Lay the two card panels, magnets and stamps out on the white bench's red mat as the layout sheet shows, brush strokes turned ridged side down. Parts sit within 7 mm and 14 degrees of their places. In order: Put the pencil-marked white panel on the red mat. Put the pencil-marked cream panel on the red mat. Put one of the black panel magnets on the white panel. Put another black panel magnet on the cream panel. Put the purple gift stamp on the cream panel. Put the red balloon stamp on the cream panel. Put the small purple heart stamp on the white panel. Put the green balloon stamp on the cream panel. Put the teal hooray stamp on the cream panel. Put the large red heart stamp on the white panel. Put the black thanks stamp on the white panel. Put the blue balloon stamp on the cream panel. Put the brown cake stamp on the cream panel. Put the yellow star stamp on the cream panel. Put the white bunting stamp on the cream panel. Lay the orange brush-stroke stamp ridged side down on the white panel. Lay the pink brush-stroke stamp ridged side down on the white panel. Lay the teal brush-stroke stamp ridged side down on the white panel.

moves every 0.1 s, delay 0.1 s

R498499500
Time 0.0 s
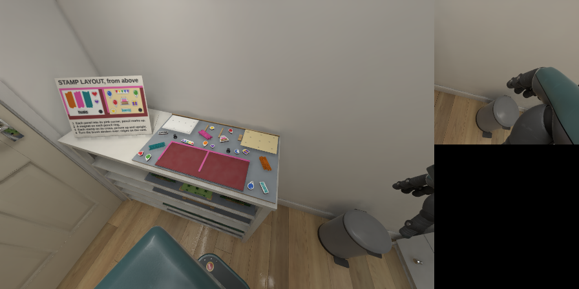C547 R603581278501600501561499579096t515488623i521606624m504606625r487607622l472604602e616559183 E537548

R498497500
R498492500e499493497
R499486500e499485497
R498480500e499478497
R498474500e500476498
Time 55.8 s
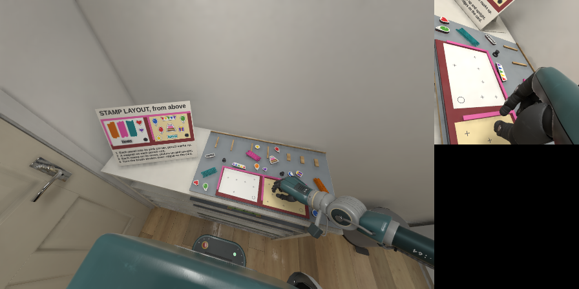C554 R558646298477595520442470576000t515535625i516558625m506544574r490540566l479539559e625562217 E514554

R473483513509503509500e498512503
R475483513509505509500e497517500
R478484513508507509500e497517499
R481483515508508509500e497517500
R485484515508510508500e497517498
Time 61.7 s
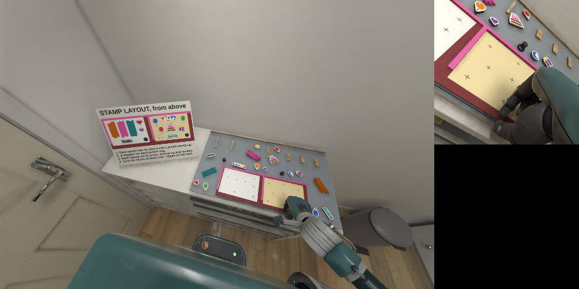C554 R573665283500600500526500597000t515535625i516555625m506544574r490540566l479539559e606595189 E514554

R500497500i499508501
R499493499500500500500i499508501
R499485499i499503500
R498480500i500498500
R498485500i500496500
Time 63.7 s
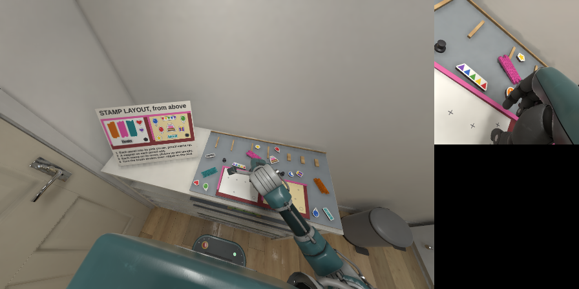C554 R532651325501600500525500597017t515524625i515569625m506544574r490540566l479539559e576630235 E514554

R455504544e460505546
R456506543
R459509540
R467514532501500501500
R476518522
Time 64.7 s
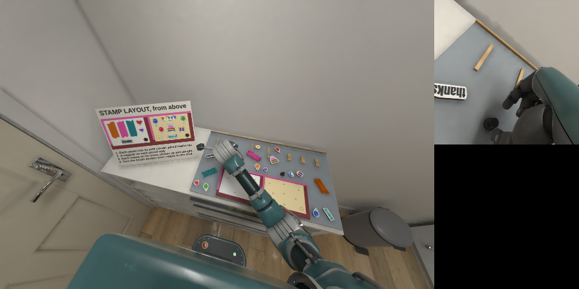C554 R511658347500600501525499597017t515524625i515569625m506544574r490540566l479539559e554630257 E514554

hold
R500500498
hold
hold
hold
R499506500e500495498
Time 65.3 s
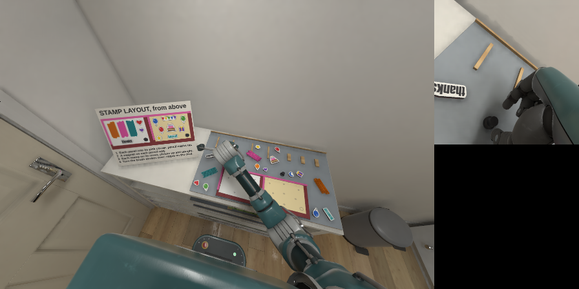C554 R511658347500600501525499597017t515524625i515569625m506544574r490540566l479539559e555631257 E514554

R499512500
R499514499
R498512499
R499508500
R499505499
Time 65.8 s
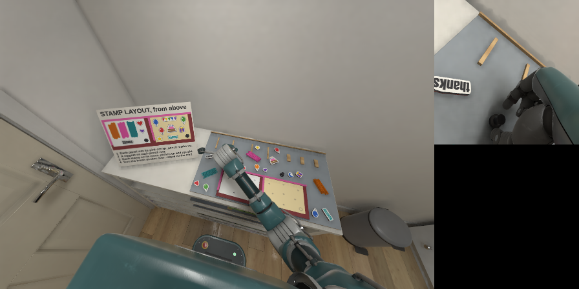C554 R511665347500600501525499597017t515524625i515569625m506544574r490540566l479539559e554631255 E514554

R499502499
hold
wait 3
Rt500507500i500495500
Rt500512500i501489500
Rt500507500i500492500
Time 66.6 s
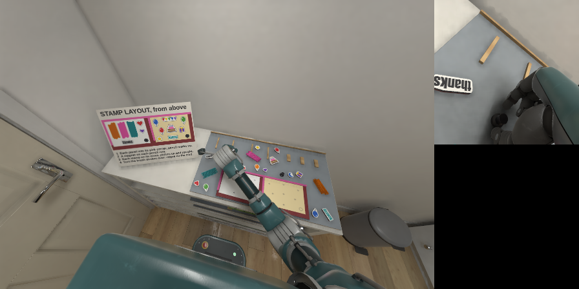C554 R511666347500600501525499597009t515530625i515565626m506544574r490540566l479539559e554631255 E514554

Rt501506499i501494499m500500499r500500499l500500499
Rt500502500i500498500m500500501r500501500l501500500
Rt500502499i500498499m499500500
Rt500506498i501493498m500500499r500500499l500500499
Rt501510496i502489496m500500497r500500497l500500497
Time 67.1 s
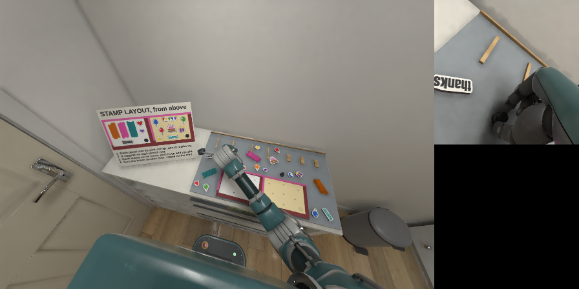C554 R511666347500600501525499597003t515534624i516559625m506544574r490540566l479539559e554631255 E514554

Rt501511497m500500497
Rm500500497r500500497l501500497
R499498499m500500497r500500497
R499496499m500500497l501501498
R499491500m500500497r500500497l500500498
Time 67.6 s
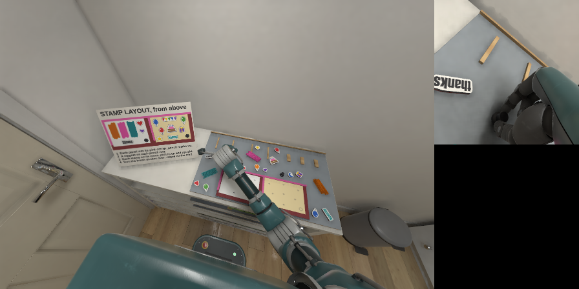C554 R511665347500600501525499597001t515535624i516559625m506544569r491540561l479539555e554631255 E514554

R499483500
R499483499m500500497r499501497l500500498
R499491499
Rm500500497
Rm500500497r500501498l500501499
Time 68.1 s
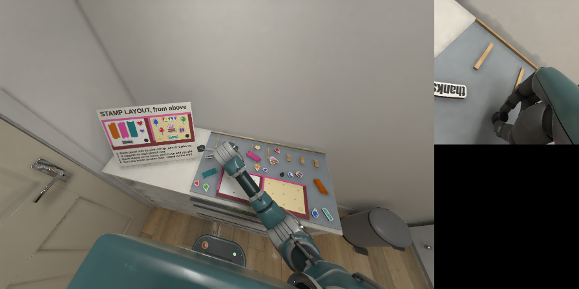C554 R511660347500600501525499597001t515535624i516559625m506544565r490541558l479540552e554631256 E514554

hold
R502495495
R507488486m500501499r500502499l500501499
R515485474
R523488463
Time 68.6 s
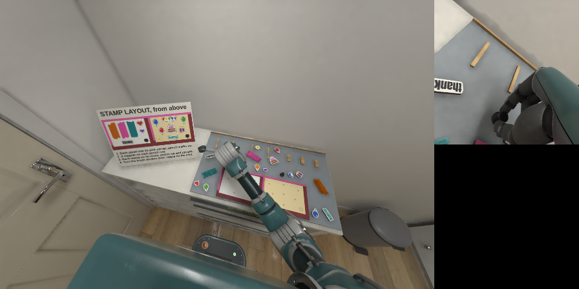C554 R516655340500600501525499597002t515535624i516559625m506545562r490543556l478542551e558632252 E514554

R528492455e532503464
R530495451
R531498451
R531501451
R530504451
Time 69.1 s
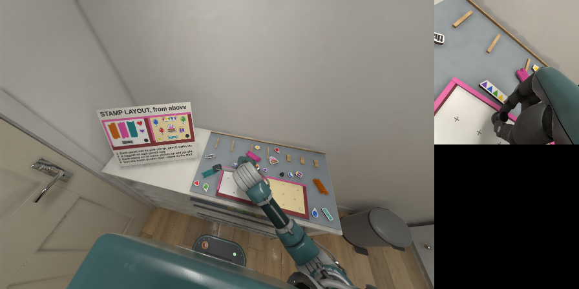C554 R530654318499600501525499597002t515535624i516559625m506545562r490543556l478542551e574632230 E514554

R529506453500500499500e536483450
R525509459e533480456
R519513469
R511516481
R504516492
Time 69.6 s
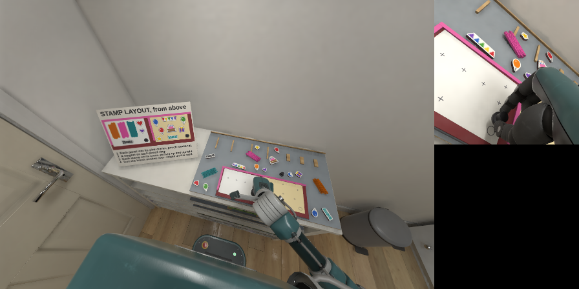C554 R541660300500600501525499597002t515535624i516559625m506545562r490543556l478542551e587623210 E514554

R500513498
R499509500
R499505500
hold
hold
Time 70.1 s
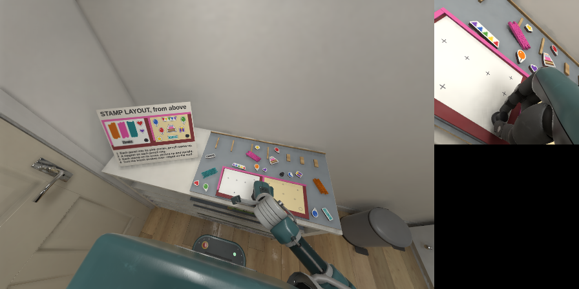C554 R542664299500600501526499597002t515535624i516559625m506545562r490543556l478542551e587623208 E514554

hold
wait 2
Rt502508498i501493498
Rt500503499i500498499
R499500499t500499500i500501500
Ri500501500
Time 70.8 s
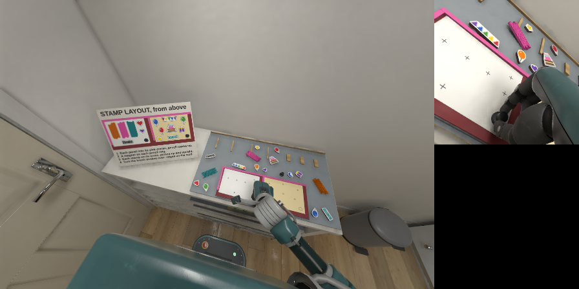C554 R542664299500600501526499597003t515535624i516560625m506545562r490543556l478542551e587623208 E514554

Rt500498500i500501500
Rt500498500i500502500
Rt500493500i500506500m500500502r500499501l500499501
Rt500492500i499507500r500499502
Rm500499507r500498506l500499504
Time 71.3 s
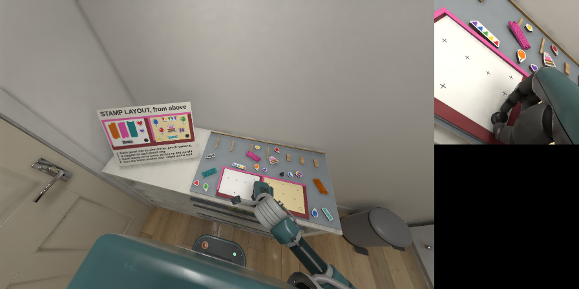C554 R542664299500600501526499597011t515529624i516564625m506545563r490543556l478541551e587623208 E514554

Ri499503500m500500506r500499504l501499504
Rm500499504r500497504l501499506
Rm500498504r500499505
R499499500m500499504l500499504
R499496500m500499503r500501503l500500502
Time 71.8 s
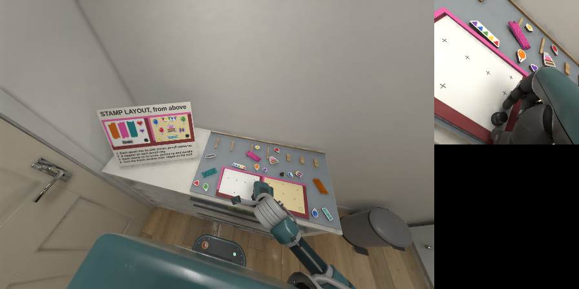C554 R542664299500600501526499597016t515524624i515569625m507543572r490540565l479539558e587623208 E514554

R499492500m500500502
R499486499m500501502
R500483500
R508484506
R518488514
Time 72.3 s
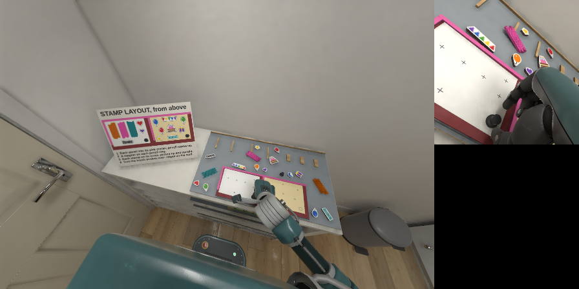C554 R543658299500600501526499597017t515524624i515569625m507543574r490540566l478539559e589623210 E514554

R532491523
R542494530
R548497535e525480515
R549500536e523481516
R548502535
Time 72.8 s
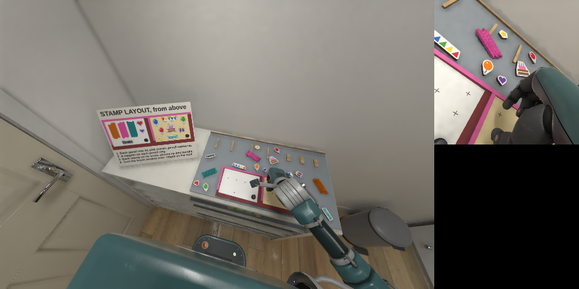C554 R565656315500600500525500597017t515524624i515569625m507544575r490540566l478539559e599615217 E514554

R545505532
R536508525
R525511518
R512508509
R503503503
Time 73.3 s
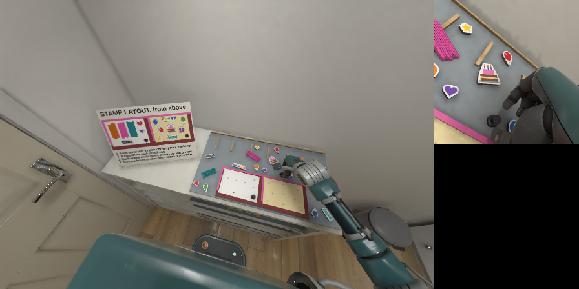C554 R582660327500600500525500597017t515524624i515569625m507544575r490540566l478539559e602612223 E514554

hold
hold
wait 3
R498499499
hold
hold
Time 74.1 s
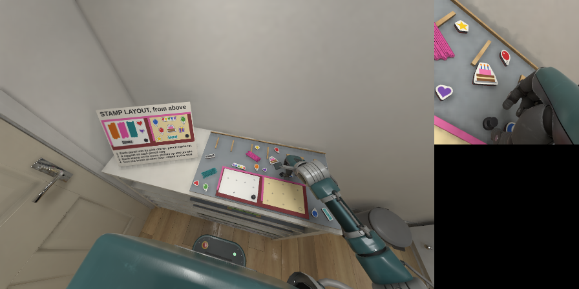C554 R582660327500600501525499597017t515524624i515569625m507544575r490540566l478539559e602612223 E514554

hold
R499506500
R498513500
R498514499
R499511499
R499507499
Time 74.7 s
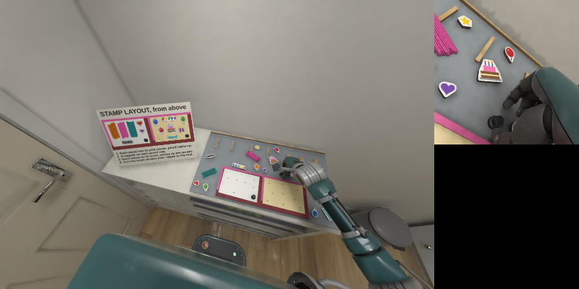C554 R582665327500600500525499597017t515524624i515569625m507544575r490540566l478539559e601614223 E514554

R499505499
hold
hold
hold
Rt500505500i500495500
Rt500511500i501490500
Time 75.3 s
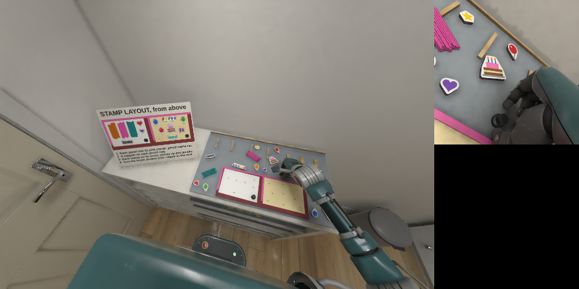C554 R582666327500600501525499597017t515525624i515569625m507544575r490540566l478539559e600614223 E514554

Rt500511500i501489500
Rt500503499i500497499m500500499
Rt500499500i499500500m499500500
Rt500503499i500496499m500500499
Rt501508498i501492498m500500497r500500498l501500498
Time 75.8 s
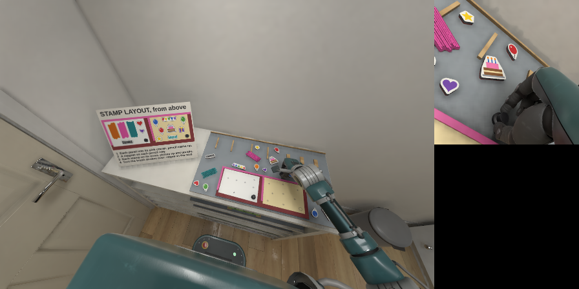C554 R582666327500600501525499597005t515532624i515561625m506544574r490540566l478539559e600614223 E514554

Rt501512497i502489497r500500497
Rm500500497l501500497
Rm500500497r500500497
R499498499m500500497r500500497l500500498
R499496499i501490496m500500497l500500498
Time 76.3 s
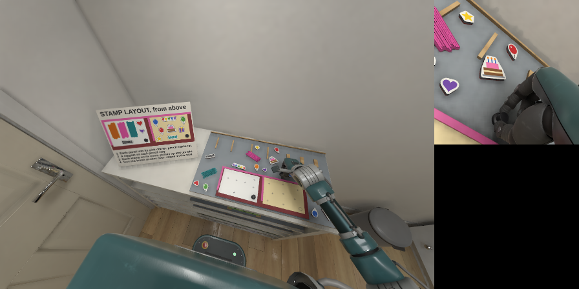C554 R582666327500600501525499597002t515535624i516559625m506544570r490540562l479539556e600614223 E514554

R499490499m500500497r500500497l500500498
R499483500
R499483500m500500497r500501497l500501498
hold
Rm500500497r499501498l500501498
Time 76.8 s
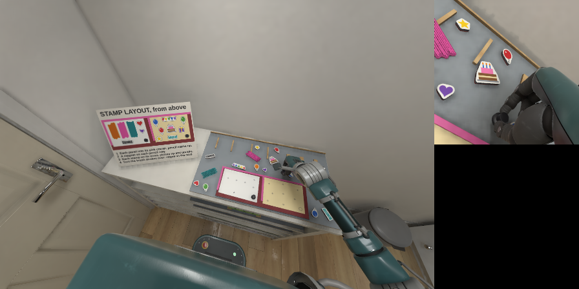C554 R582661327500600501525499597002t515535624i516559625m507544565r491541558l479540553e602612223 E514554

R499499499
hold
R500496494m500501499r500502499l500501499
R502490485
R505487472
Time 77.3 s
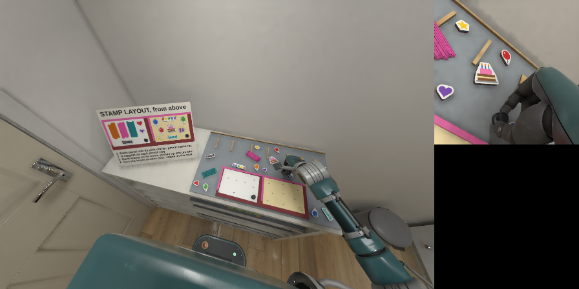C554 R582660325500600501525499597002t515535624i516559625m507545563r490542556l478541551e603611220 E514554

R508490460
R510494451
R511497448
R511500448e520447460
R511504450e519441469
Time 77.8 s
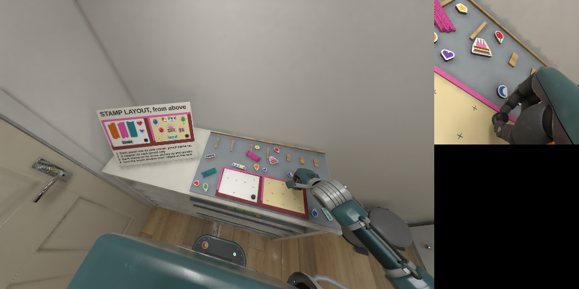C554 R588656303500600501526499597002t515535624i516559625m507545563r490543556l478542551e613592200 E514554

R508507457e515447479
R505511467e508464486
R503514479
R501515490
R500513498
